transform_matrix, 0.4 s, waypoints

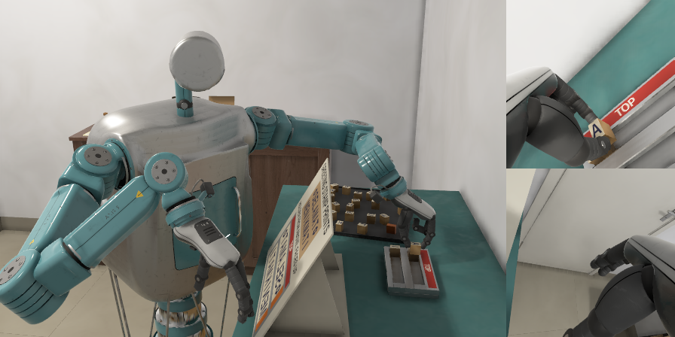R 468 -239 176, 0 0 -100, 100 0 0, 96, tips 15 -12 123, 21 106 124, 4 106 125. L 510 347 66, -1 0 -100, -82 -57 1, 10, tips 15 -30 124, 15 -63 125, 6 -45 62. Base. Camera 1032 -710 650, -68 66 -32, 71 71 -3
right matrix: -0.001 1.000 0.000 0.468 1.000 0.001 0.002 -0.239 0.002 0.000 -1.000 0.176; gripper: 0.096; thumb: 0.015 -0.012 0.123; index: 0.021 0.106 0.124; middle: 0.004 0.106 0.125
left matrix: 0.566 -0.824 -0.011 0.510 -0.825 -0.566 -0.001 0.347 -0.006 0.010 -1.000 0.066; gripper: 0.010; thumb: 0.015 -0.030 0.124; index: 0.015 -0.063 0.125; middle: 0.006 -0.045 0.062
base: 0.000 0.000 0.000

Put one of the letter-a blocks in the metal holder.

right matrix: 0.000 1.000 -0.001 0.468 1.000 0.000 0.001 -0.239 0.001 -0.001 -1.000 0.176
left matrix: 0.565 -0.825 -0.013 0.508 -0.825 -0.565 0.001 0.348 -0.008 0.010 -1.000 0.046; gripper: 0.000; thumb: 0.016 -0.044 0.119; index: 0.017 -0.050 0.121; middle: 0.006 -0.045 0.063
